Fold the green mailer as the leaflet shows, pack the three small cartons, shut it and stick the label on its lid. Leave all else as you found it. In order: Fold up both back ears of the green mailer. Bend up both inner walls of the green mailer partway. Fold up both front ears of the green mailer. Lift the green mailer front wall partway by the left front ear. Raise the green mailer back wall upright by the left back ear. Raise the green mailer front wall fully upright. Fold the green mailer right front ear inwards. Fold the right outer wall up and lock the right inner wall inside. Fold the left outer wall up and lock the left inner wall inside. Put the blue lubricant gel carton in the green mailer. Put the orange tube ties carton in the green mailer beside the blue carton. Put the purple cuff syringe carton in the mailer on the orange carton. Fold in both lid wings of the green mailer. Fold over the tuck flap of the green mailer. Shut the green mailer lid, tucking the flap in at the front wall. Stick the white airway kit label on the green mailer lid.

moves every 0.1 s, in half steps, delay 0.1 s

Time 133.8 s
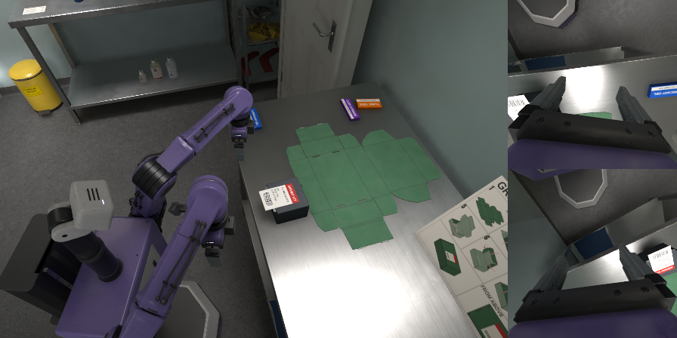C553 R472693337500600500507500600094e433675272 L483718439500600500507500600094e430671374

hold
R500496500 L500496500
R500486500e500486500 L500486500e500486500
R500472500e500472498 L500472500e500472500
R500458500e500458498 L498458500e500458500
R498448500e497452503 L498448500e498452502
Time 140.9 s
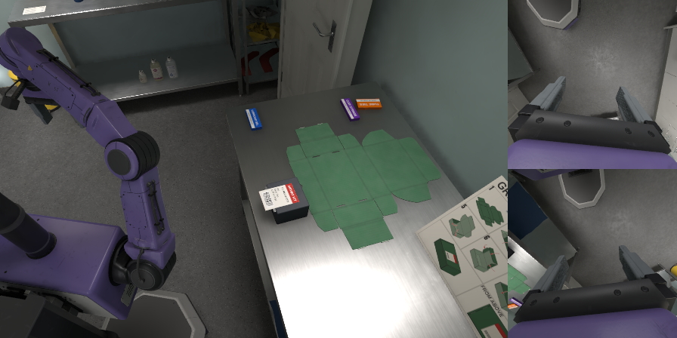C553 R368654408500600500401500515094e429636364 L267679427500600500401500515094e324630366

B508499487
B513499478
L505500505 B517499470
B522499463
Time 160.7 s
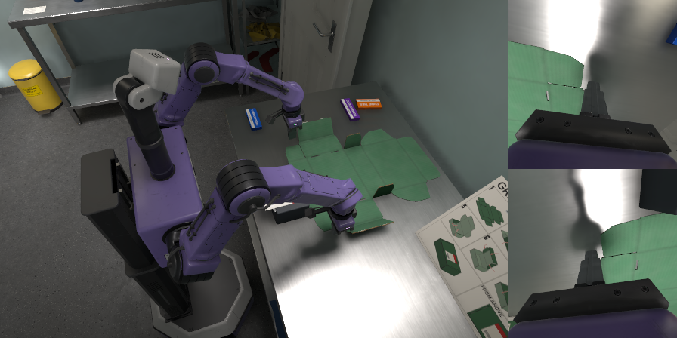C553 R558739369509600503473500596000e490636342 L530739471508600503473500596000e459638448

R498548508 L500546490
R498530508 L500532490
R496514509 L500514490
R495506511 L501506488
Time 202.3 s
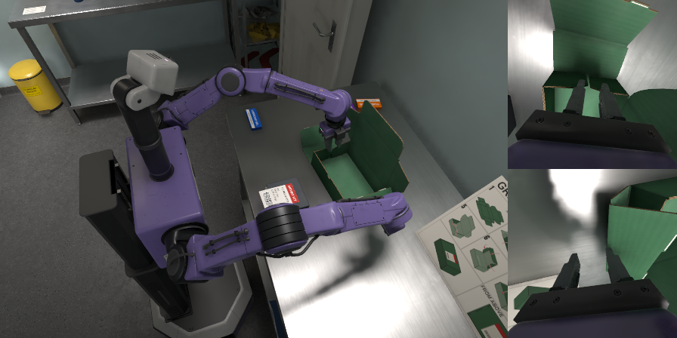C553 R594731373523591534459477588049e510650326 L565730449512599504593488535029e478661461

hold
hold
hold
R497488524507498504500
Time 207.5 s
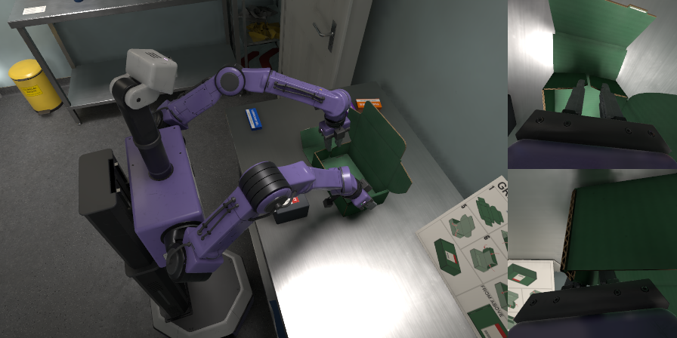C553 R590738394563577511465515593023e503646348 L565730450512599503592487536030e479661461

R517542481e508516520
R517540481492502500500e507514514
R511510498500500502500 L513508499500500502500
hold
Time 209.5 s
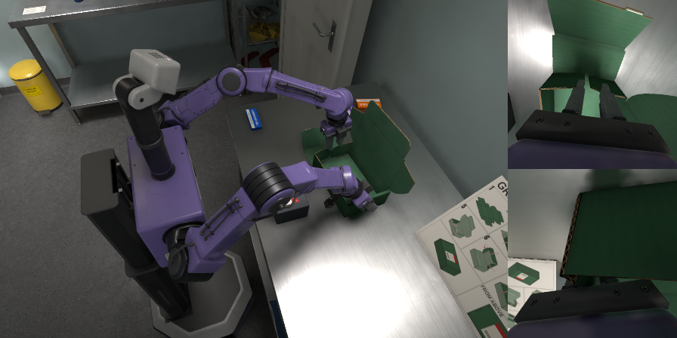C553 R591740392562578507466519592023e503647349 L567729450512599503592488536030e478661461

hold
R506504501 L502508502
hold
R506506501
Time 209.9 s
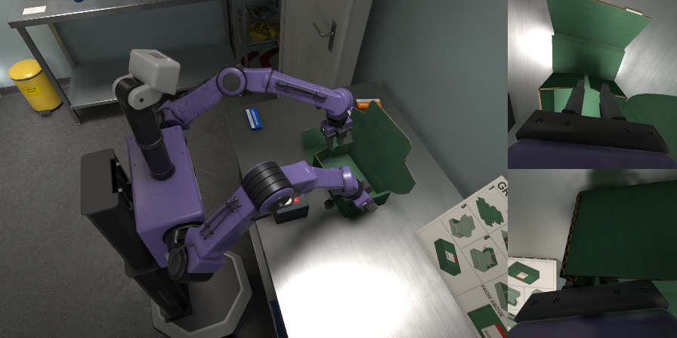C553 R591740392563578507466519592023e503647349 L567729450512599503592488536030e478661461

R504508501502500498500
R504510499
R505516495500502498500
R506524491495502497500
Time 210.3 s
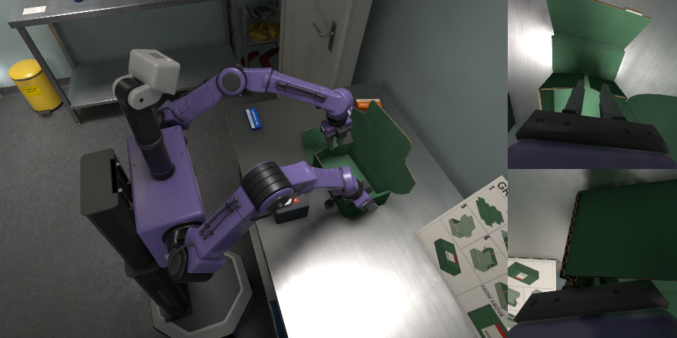C553 R591740392563577508466518592023e503647349 L567729450512599503592488536030e478661461

R506530491
R506534491497500497500
R507536489498500498500 L505506497
R506538491
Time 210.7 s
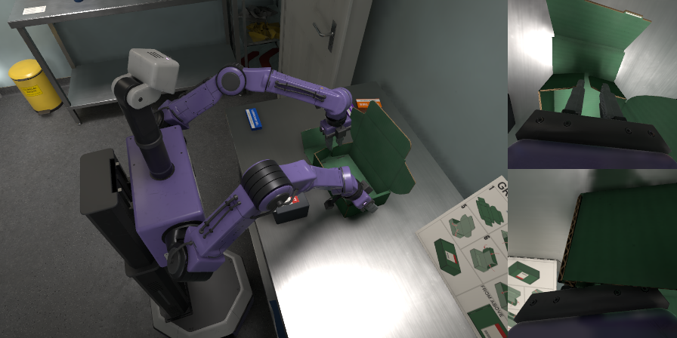C553 R591740392563578506466521592024e503647350 L566729450512599503592488536030e478661461

R505538495497500495500
R504538499
R503536503495500493500
R503534507496500491500 L505506497
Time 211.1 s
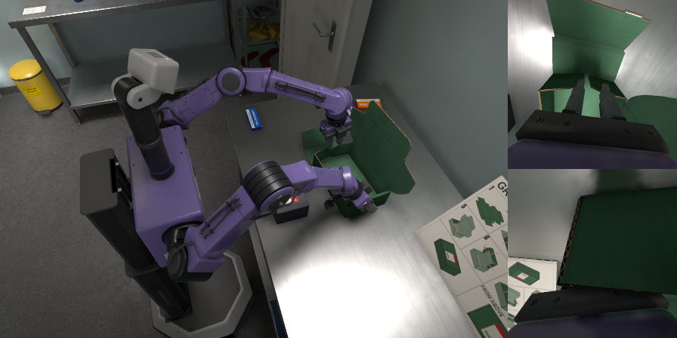C553 R591741392562578504466522592024e504648350 L566729450512599503592488536030e479662461

R502534509496500491500
hold
R502534509 L502506502
hold
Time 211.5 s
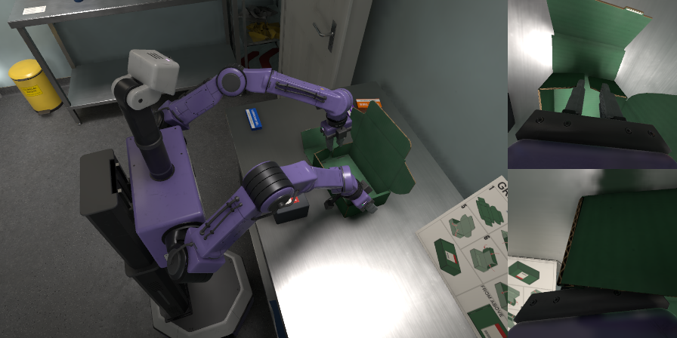C553 R591741392562578504466523591025e503648350 L567729450512599503592487536030e479662461

R502534509
L503508503
R502534509498502491505 L503504505498498502500
R502532511 L495482513494486501500
R501530513 L486456526490470500500
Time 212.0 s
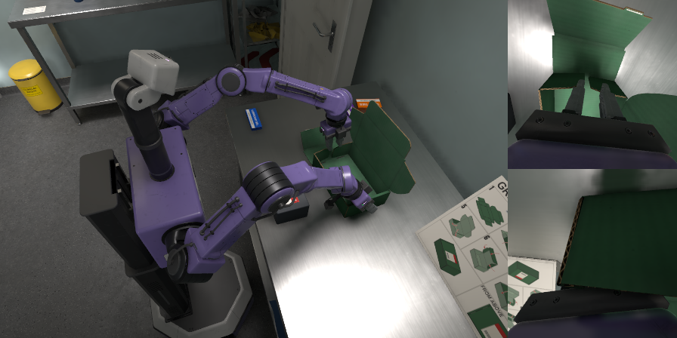C553 R591741392562578504465523591030e503648350 L566729450512599503592488536030e478661461

L477446548482448496500
R504528511 L473460566477432495500
L470476579471420493500
L471488582471418493500
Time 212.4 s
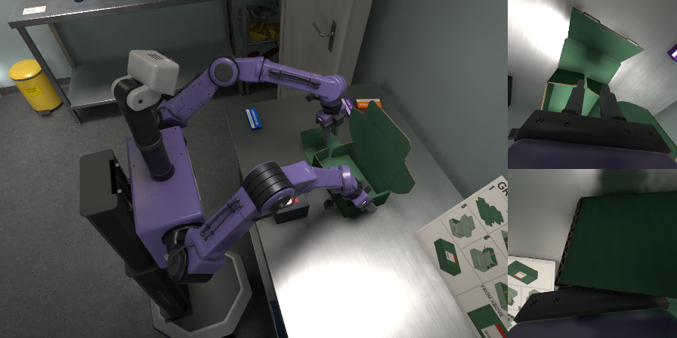C553 R591741392562579504465523591030e503648351 L562721457515599497578490562030e472654466

L472504586471418491500
L476524589473418492500
L477546593474418490500
L476560595476418490500
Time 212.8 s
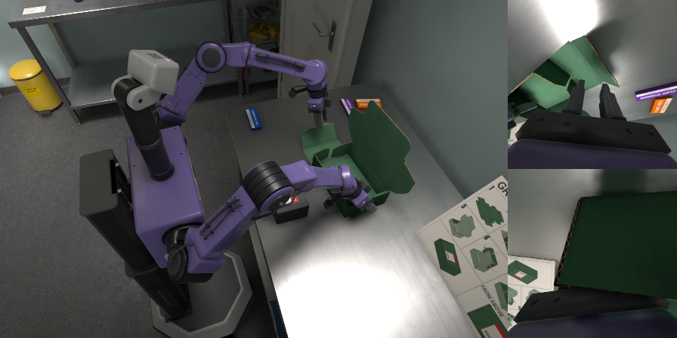C553 R591741393562578504465524591030e503648351 L556720472524596489536502593030e461648475

L476568597476418490500
L479566594477420491500
L487548567485444494500
L494526536492472498500
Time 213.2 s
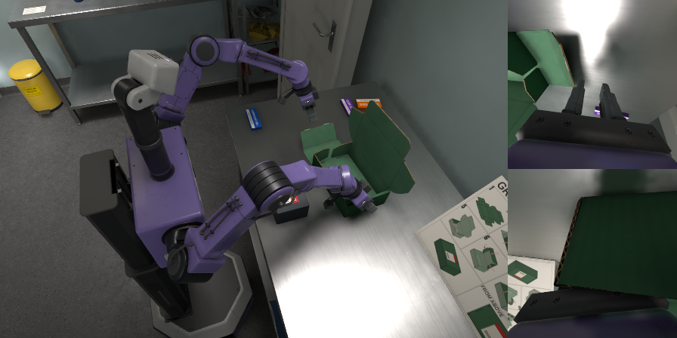C553 R591741393562578504465524591030e503648351 L551731489537592490485517597030e455647481

L502508511
hold
hold
hold
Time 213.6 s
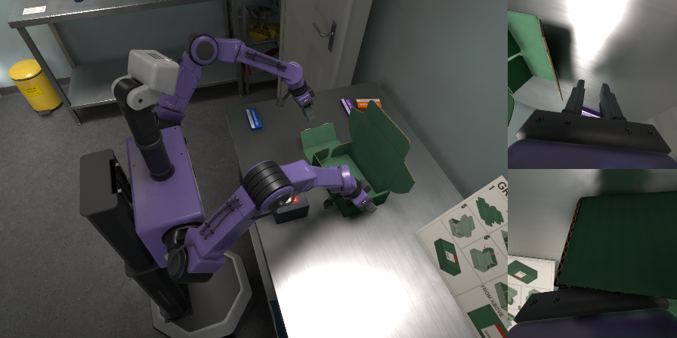C553 R591741393562578504465524591030e503648351 L549734493539592492473520594030e454647482

hold
L504504501
R505528507
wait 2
L503506495500498500520
L503510486502496500500
L506534475507494504500
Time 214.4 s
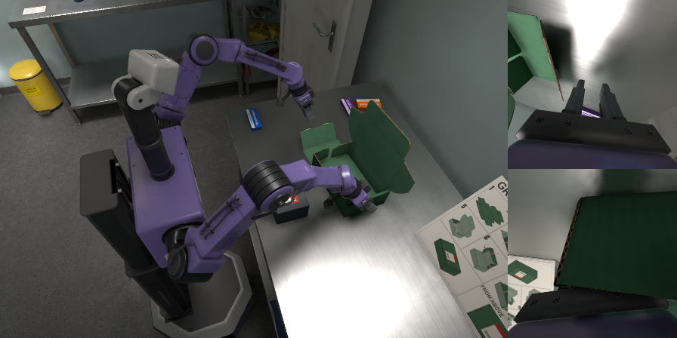C553 R591741393562578504465524591030e503648351 L549734492539592492473520594039e454647482

L512558464515492507500
L524560442521492509500
L531540425521492509500
L531522429
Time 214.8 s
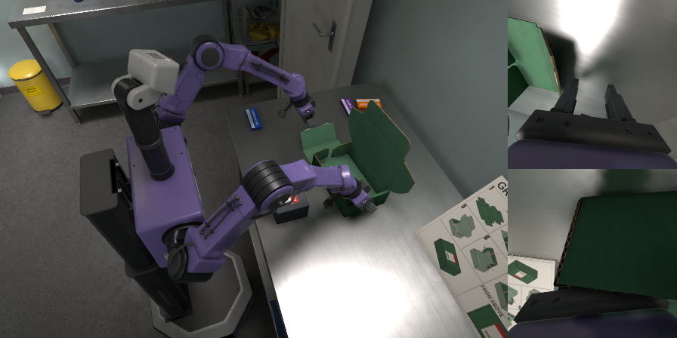C553 R591741393562578503465524591030e503648351 L551741486536593501468512594050e461646472

L525512446
L517504471
R505528507 L512498484496502499500
L510486490494502499500
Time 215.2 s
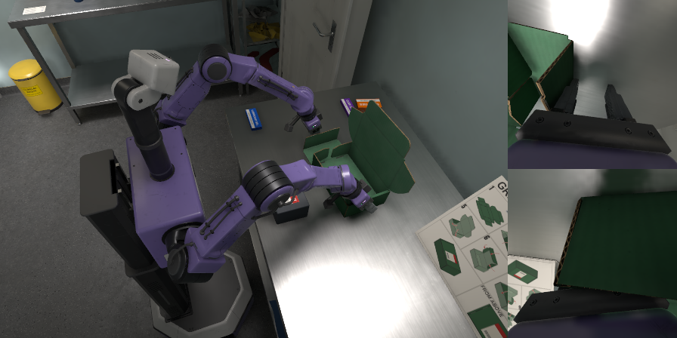C553 R591741393562578503465524591030e503648351 L554743475534594507466505594050e467647461

L511476488491504496500
L514466483485506494500
L518462475481508494500
L522460466477508493500
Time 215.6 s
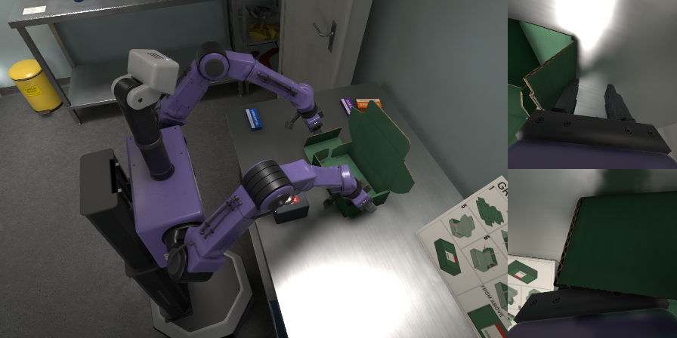C553 R591741393562578504465524591030e503648351 L555739473536593502468510594049e464645463

L523464460477508491500
L520476468483506492500
hold
hold
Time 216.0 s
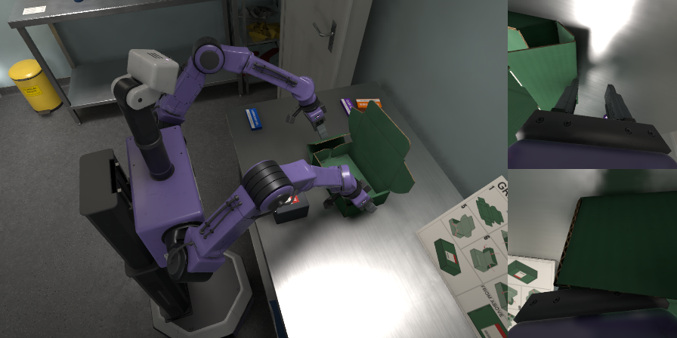C553 R591741393562578504465524591030e503648351 L558731468540591489473523593049e461645469

hold
hold
L507508497e500508518
R505528507 Le495516540
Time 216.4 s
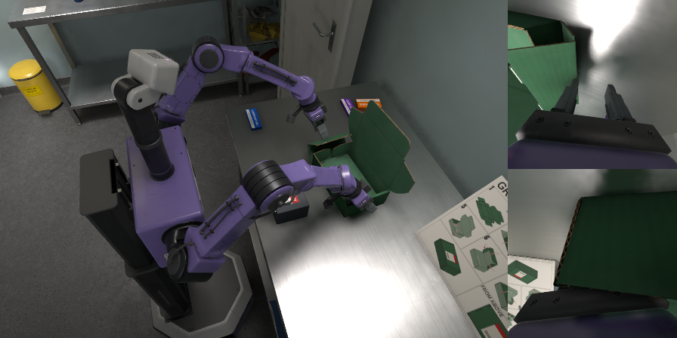C553 R591741393562578503465524591030e503648351 L558731467541591488474524593049e461645470

Le491524555
Le492530560
L504510499e492536562
L504510499500500502500e492540560
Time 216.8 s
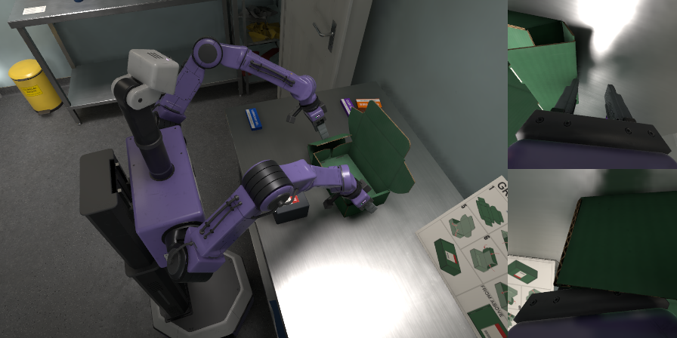C553 R591741393562578503465524591030e503648351 L558731467541590488474525593049e459648478

Le494548560
Le495552556
L511494488494502499500e496544544
L518472473488506497500e499526524
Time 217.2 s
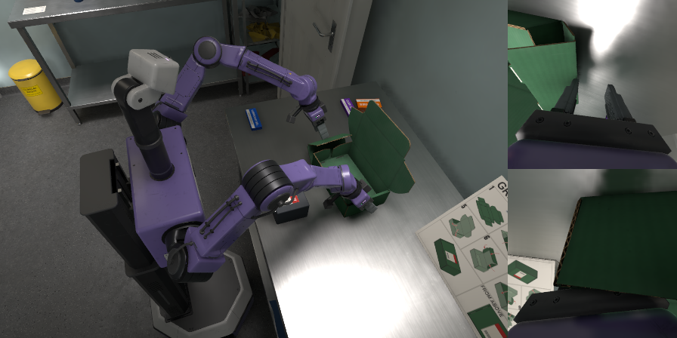C553 R591741393562578503465524591030e503648351 L558731467541590488473525593049e458656489

L528460449485508494500e507512504
L534460430485508494500
R505528507 L536480424485506494500
L533502429485506494500
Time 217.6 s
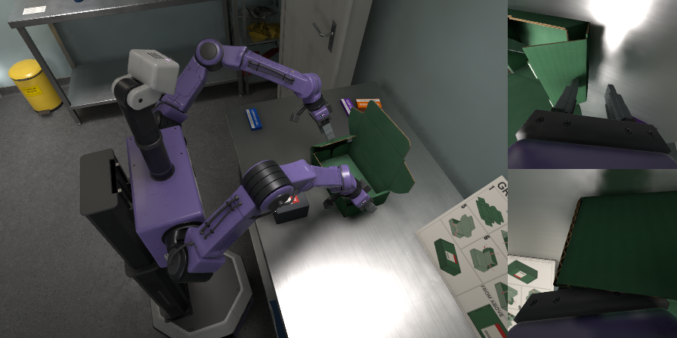C553 R591741393562578503465524591030e503648351 L562724457543588478478534592050e459660491

L524526442492502498500
L512538449502498500500
L505538460509496504500
L507534471513494505500
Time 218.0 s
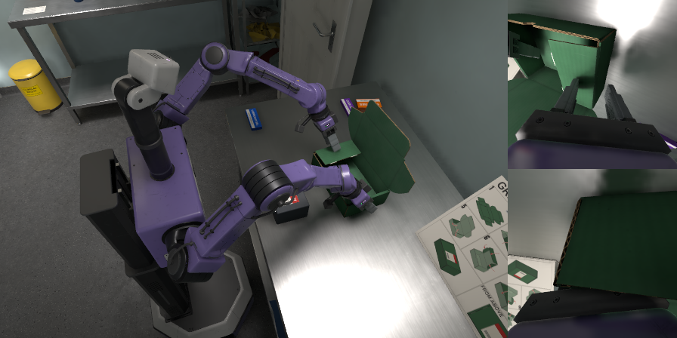C553 R590741393562578503465524591030e503648351 L565727446544586475479537591050e464660486

L510532484519492508500
L512534494526490512500
L510538500532488513500e532490433
L507542504534488514500
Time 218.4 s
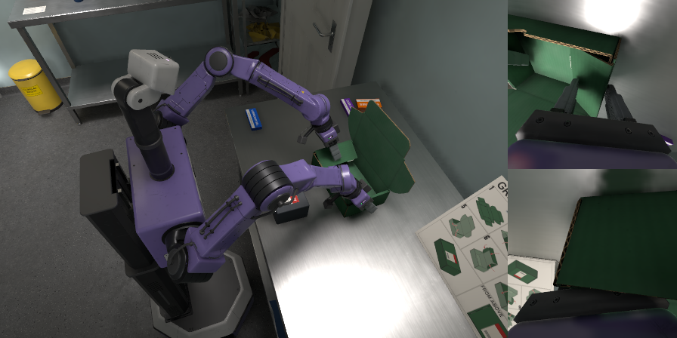C553 R590741393562578503465524591030e503648351 L566732442540591489473524593050e469657477

L506544510532488511500
L503544515528490511500
L506530520523492499500
L510514521516496485500
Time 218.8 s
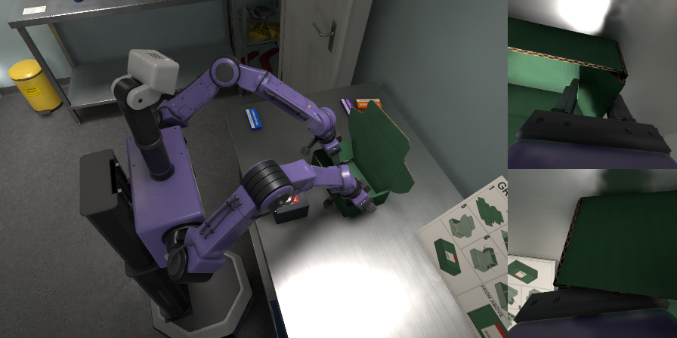C553 R590741393562578503465524591030e503648351 L566739443533594509465503594050e474657465

L515498524512498474500
L517494526511500470500
L517492526513500470500
L517492526513500470500
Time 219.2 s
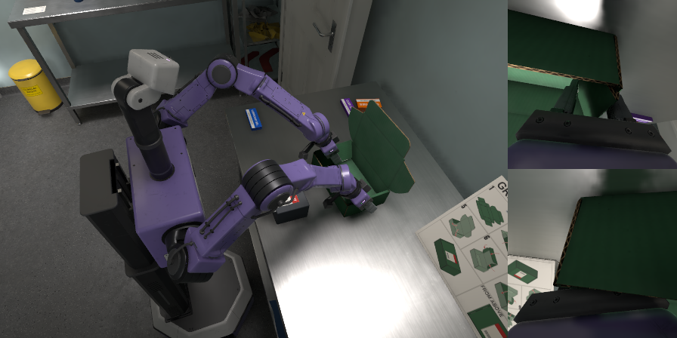C553 R590741393562578503465524591030e503648352 L568739447548586517464501593051e472653460

L514494522509498477500e487478458
hold
hold
L504504509502500500500
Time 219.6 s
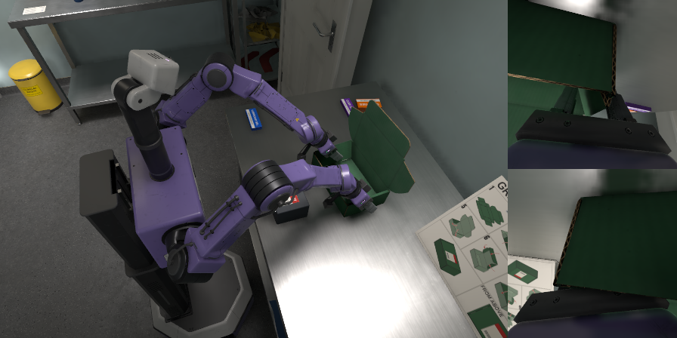C553 R590741393562578503465524591030e503648352 L569738449558579521464501593051e470648453

hold
L504506509502500500472
L503504513504500501500
L500504518507500504500
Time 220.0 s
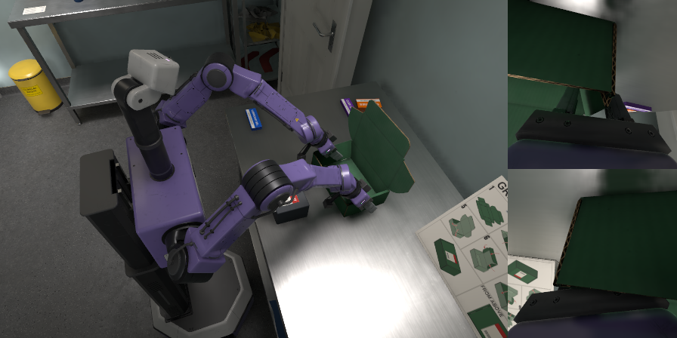C553 R590741393562578503465524591030e503648352 L569738449558579521465501594031e470648453

L500506525513498505500
L501508523519498508500
L501512523521498509500
L501516521521498509500
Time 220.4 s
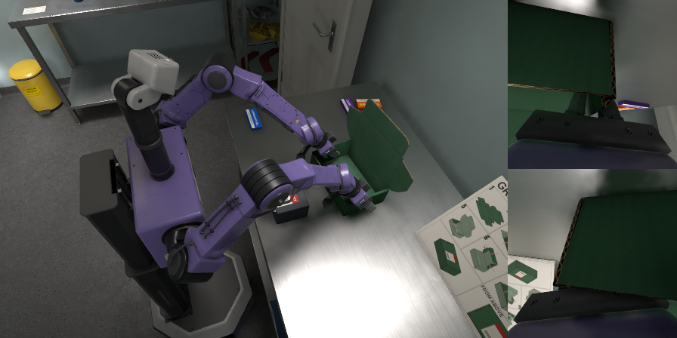C553 R590741393562578503466524591030e503648352 L568738450556579526465493593024e470648451

L501524521521498507500
R510528500 L502530519519500506500
L502532519
L499538520509498506500
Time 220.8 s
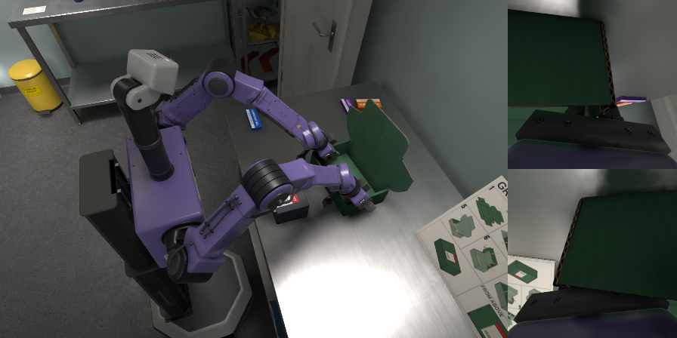C553 R590741393562578503466524591030e503648352 L568739451554577534466483592025e472649447

L499540520
L501542521
L502540517
R510528502 L503540515509498504500
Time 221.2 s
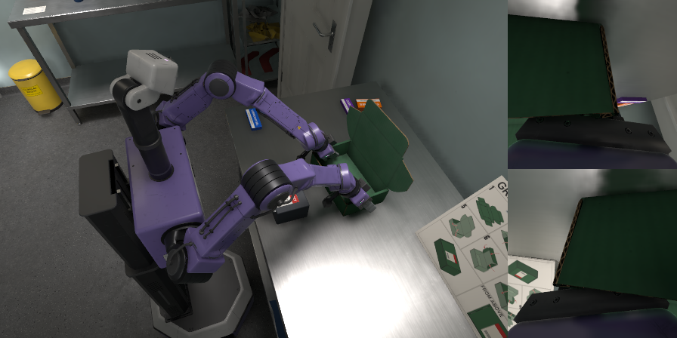C553 R590741393562578502466524591030e503649352 L568740451553577534466482592025e472650447

L506540512511498505500e516520483
L507538506e518522486
L507538506512496503500e516520483
R510528502 L507538504510496502500e514518476
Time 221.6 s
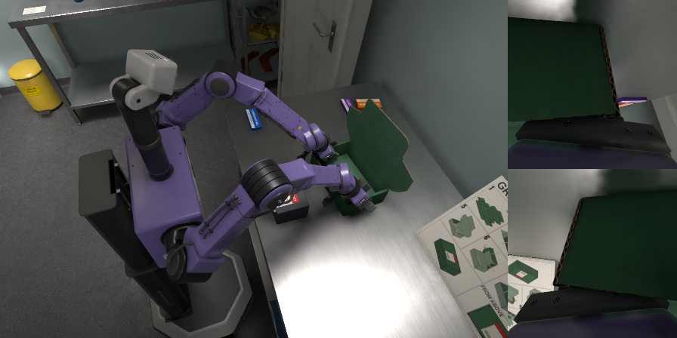C553 R590741393562578502466525591030e503649352 L568741451552578535467480592024e473651448

hold
hold
hold
L506538508
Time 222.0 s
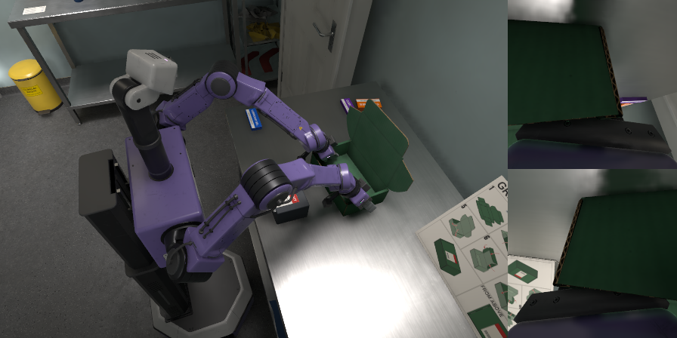C553 R590741393562578502466524591030e503649352 L568741451551578536467479592024e474652448

L506542508
hold
hold
R514520501504498493500 L505528507505494497500
R515512506506496493500 L502516511
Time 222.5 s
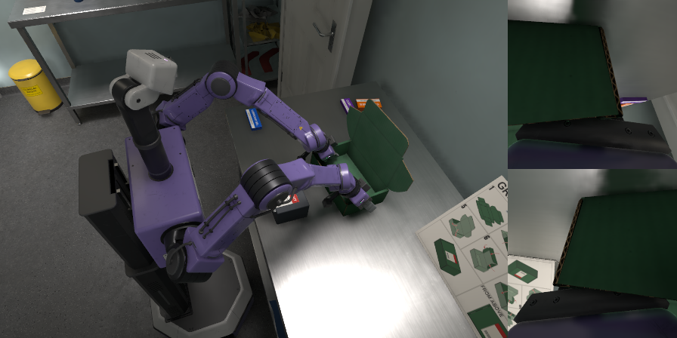C553 R590741393562578502466524591030e503649352 L568741451551578536467479592024e474652449

R508510527506500493500 L503512533505498495500
R501510551504504493500e485510550 L502510562505504495500
R486512581501510494500e481518565 L502510597505510495500
R472514594499514494500e483522566 L500512615505514495500
